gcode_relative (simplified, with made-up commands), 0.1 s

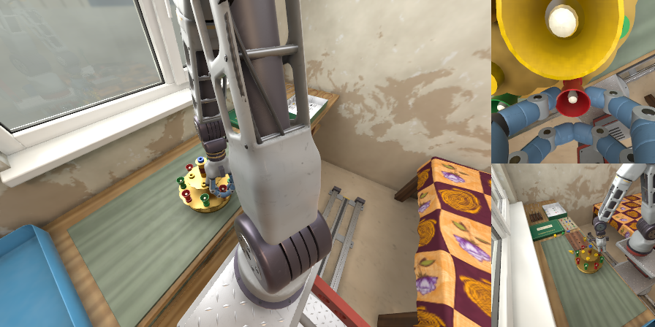R 527 -108 124, -19 11 -98, -50 -86 0, 18, tips 19 -17 145, 18 17 145, -18 5 140, -18 -4 140. Base. Head -53 45. Camera 252 125 623, 43 -56 -71, -80 -60 0

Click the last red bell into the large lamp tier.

G91 G1 X0.0 Y0.0 Z0.0 A0.0 B0.0 C0.0 S3.1
